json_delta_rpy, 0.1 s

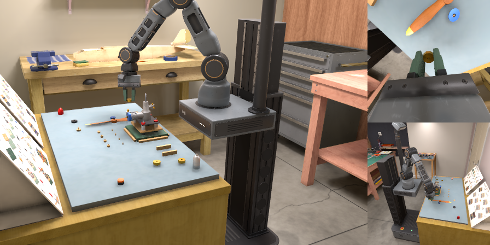R 381 -193 99, 8 15 -98, 90 -44 0, 22. Base. Camera 852 1285 550, -42 -84 -34, -90 44 2

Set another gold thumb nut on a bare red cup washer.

{"arm": {"position": {"x": -2.1, "y": 23.9, "z": 3.7}, "rotation": {"roll": -0.2, "pitch": 0.0, "yaw": 2.0}, "grip": 0.00}}
